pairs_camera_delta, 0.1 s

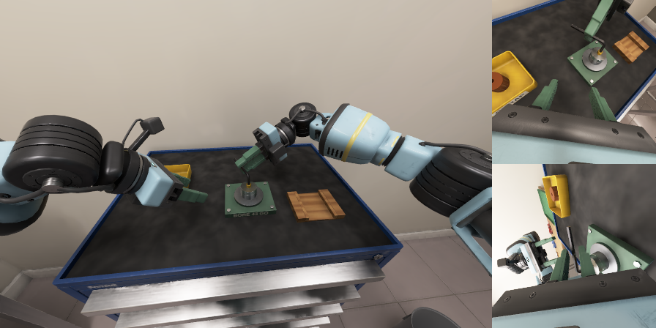R -9 6 445, -79 61 -3, 42 59 69, 19. L -120 56 366, 47 32 82, 72 40 -57, 60. Base. Head -6 35. Camera 350, 0 -82 -58

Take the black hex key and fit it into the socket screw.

R: position x=+0 y=+0 z=+0 rotation rx=+0.2 ry=-0.1 rz=+0.0 grip=+6 | L: position x=+0 y=+0 z=+0 | base forward=+0 left=+0 turn_left=+0.0
